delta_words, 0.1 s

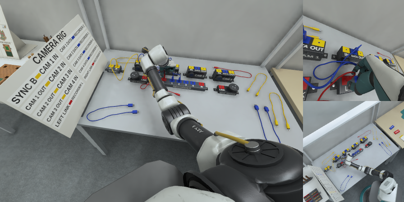R 97 553 630, 0 100 0, 62 0 78, 11, tips 15 28 124, 15 64 126, 6 43 74, -10 40 66, -21 39 59. Base. Head -29 50. Camera 1403, 2 80 60, 100 -3 0

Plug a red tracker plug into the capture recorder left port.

R right 2 away 1 tipaway 0 close 8t500505500i500494500m500500500r500500499l500500500 B500500500
